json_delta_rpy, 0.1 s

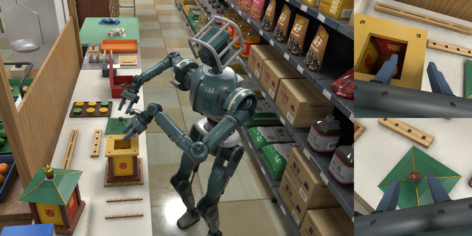R 330 -456 116, 65 16 -74, 24 -97 0, 52. L 507 -120 205, 61 -37 -70, -52 -86 0, 58. Base. Camera 1118 1023 1154, -53 -64 -55, -79 62 4

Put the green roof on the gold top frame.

{"right": {"position": {"x": 4.4, "y": 1.1, "z": -8.0}}, "left": {"position": {"x": -4.4, "y": 18.0, "z": 5.4}, "rotation": {"roll": -0.1, "pitch": 0.0, "yaw": -1.0}}}
